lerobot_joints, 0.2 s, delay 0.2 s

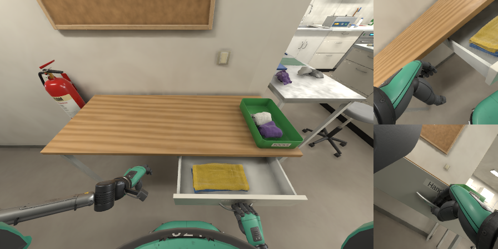R joints -22 50 -57 90 -112 -67 152, 225 -218 715, 72 17 -68, 68 5 73, 0, tips 16 42 123, 22 51 123, 4 47 121, -12 49 121, -27 54 109. L joints 31 73 -82 129 -3 -46 86, 310 184 793, 0 -11 -99, -99 15 -2, 72, tips 15 -3 125, 21 -90 126, 4 -91 125, -12 -91 122, -28 -93 108. Torso joints 325. Base. Head 0 43. Camera 103 -1 1383, 70 0 -72, 0 -100 0
{"right_j1.pos": -22.0, "right_j2.pos": 49.5, "right_j3.pos": -57.0, "right_j4.pos": 90.0, "right_j5.pos": -111.6, "right_j6.pos": -66.8, "right_j7.pos": 151.7, "right_grip.pos": 0, "right_thumb_x.pos": 15.7, "right_thumb_y.pos": 41.5, "right_thumb_z.pos": 122.9, "right_index_x.pos": 21.9, "right_index_y.pos": 50.7, "right_index_z.pos": 123.5, "right_middle_x.pos": 4.5, "right_middle_y.pos": 47.3, "right_middle_z.pos": 121.1, "right_ring_x.pos": -12.2, "right_ring_y.pos": 49.3, "right_ring_z.pos": 120.8, "right_little_x.pos": -27.3, "right_little_y.pos": 54.0, "right_little_z.pos": 109.0, "left_j1.pos": 30.5, "left_j2.pos": 72.6, "left_j3.pos": -82.3, "left_j4.pos": 128.7, "left_j5.pos": -2.7, "left_j6.pos": -45.7, "left_j7.pos": 86.2, "left_grip.pos": 75, "left_thumb_x.pos": 14.6, "left_thumb_y.pos": -3.3, "left_thumb_z.pos": 124.8, "left_index_x.pos": 21.0, "left_index_y.pos": -90.4, "left_index_z.pos": 125.8, "left_middle_x.pos": 3.7, "left_middle_y.pos": -90.6, "left_middle_z.pos": 125.5, "left_ring_x.pos": -12.5, "left_ring_y.pos": -90.9, "left_ring_z.pos": 122.0, "left_little_x.pos": -27.6, "left_little_y.pos": -92.6, "left_little_z.pos": 108.0, "t1.pos": 325.3, "forward.pos": 0.0, "left.pos": 0.0, "turn_left.pos": 0.0, "pan.pos": -0.1, "tilt.pos": 43.0}

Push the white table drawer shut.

{"right_j1.pos": -17.2, "right_j2.pos": 49.1, "right_j3.pos": -55.2, "right_j4.pos": 90.1, "right_j5.pos": -109.0, "right_j6.pos": -60.9, "right_j7.pos": 151.3, "right_grip.pos": 0, "right_thumb_x.pos": 18.5, "right_thumb_y.pos": 64.8, "right_thumb_z.pos": 112.1, "right_index_x.pos": 20.4, "right_index_y.pos": 41.4, "right_index_z.pos": 119.3, "right_middle_x.pos": 4.4, "right_middle_y.pos": 48.5, "right_middle_z.pos": 122.2, "right_ring_x.pos": -12.2, "right_ring_y.pos": 50.1, "right_ring_z.pos": 121.7, "right_little_x.pos": -27.3, "right_little_y.pos": 53.0, "right_little_z.pos": 109.0, "left_j1.pos": 30.6, "left_j2.pos": 72.6, "left_j3.pos": -82.3, "left_j4.pos": 128.5, "left_j5.pos": -2.5, "left_j6.pos": -45.6, "left_j7.pos": 86.1, "left_grip.pos": 75, "left_thumb_x.pos": 14.7, "left_thumb_y.pos": -3.1, "left_thumb_z.pos": 124.8, "left_index_x.pos": 21.0, "left_index_y.pos": -90.6, "left_index_z.pos": 125.8, "left_middle_x.pos": 3.7, "left_middle_y.pos": -90.8, "left_middle_z.pos": 125.5, "left_ring_x.pos": -12.5, "left_ring_y.pos": -91.2, "left_ring_z.pos": 122.0, "left_little_x.pos": -27.1, "left_little_y.pos": -91.7, "left_little_z.pos": 108.6, "t1.pos": 325.4, "forward.pos": -0.2, "left.pos": 0.0, "turn_left.pos": 0.0, "pan.pos": -0.1, "tilt.pos": 43.0}
